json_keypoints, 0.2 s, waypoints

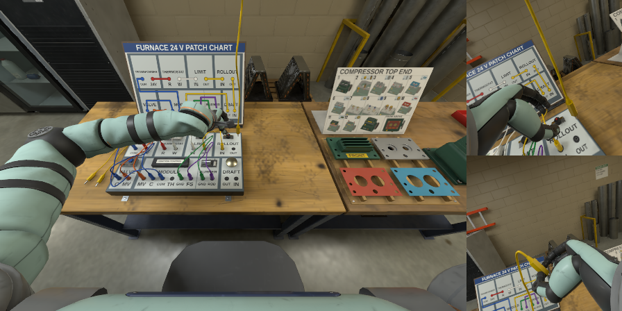R 502 -65 589, 44 76 -47, 86 -50 0, 3, tips 15 27 90, 16 47 92, 5 37 53. L 530 26 192, 17 -35 -92, -99 -6 -16, 31, tips 13 -17 104, 20 -61 105, 6 -61 105. Base. Head 0 49. Camera 113 -1 586, 59 0 -80, 0 -100 0
{"right": {"points": [448.9, -156.0, 645.4, 492.4, -58.8, 588.8, 512.0, -70.3, 588.9], "thumb": [14.9, 27.1, 90.2], "index": [15.6, 47.3, 91.9], "middle": [5.4, 37.5, 52.9]}, "left": {"points": [509.9, 69.0, 302.6, 504.9, 24.9, 188.2, 555.3, 28.0, 196.2], "thumb": [13.0, -17.2, 104.2], "index": [20.1, -61.1, 105.3], "middle": [5.6, -60.9, 105.3]}, "base": [0.0, 0.0, 0.000], "head": [0.000, 0.851]}

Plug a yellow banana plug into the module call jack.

{"right": {"points": [449.0, -156.1, 645.5, 493.6, -59.6, 588.8, 510.9, -69.7, 588.9], "thumb": [15.8, 34.3, 87.2], "index": [16.5, 42.0, 89.5], "middle": [5.4, 37.5, 52.8]}, "left": {"points": [514.1, 31.0, 300.5, 512.5, -13.5, 186.8, 556.8, -10.6, 194.0], "thumb": [12.9, -18.2, 104.2], "index": [20.1, -60.4, 105.3], "middle": [5.6, -60.2, 105.3]}, "base": [0.9, -0.2, 0.000], "head": [0.001, 0.849]}
